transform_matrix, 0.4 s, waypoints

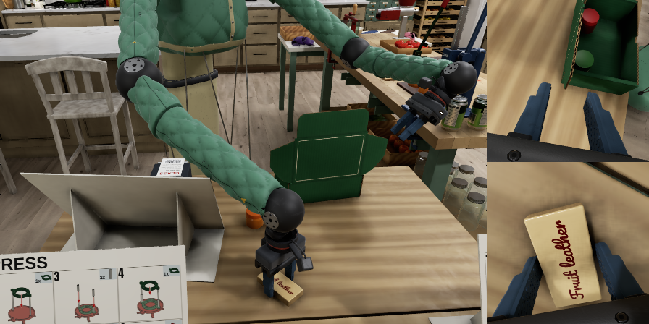R 975 -386 796, 0 0 -100, 9 -100 0, 57. L 895 137 995, -31 -61 -73, -89 45 0, 36. Base. Camera 1410 -792 1449, -71 51 -49, 59 81 -2
right matrix: 0.996 0.088 -0.003 0.975 0.088 -0.996 0.003 -0.386 -0.003 -0.003 -1.000 0.796; gripper: 0.057
left matrix: -0.328 -0.894 -0.306 0.895 -0.653 0.449 -0.610 0.137 0.683 -0.001 -0.731 0.995; gripper: 0.036
base: 0.000 0.000 0.000

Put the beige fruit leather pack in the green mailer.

right gripper: 0.051
left matrix: -0.328 -0.894 -0.307 0.896 -0.653 0.449 -0.610 0.138 0.683 0.000 -0.731 0.995
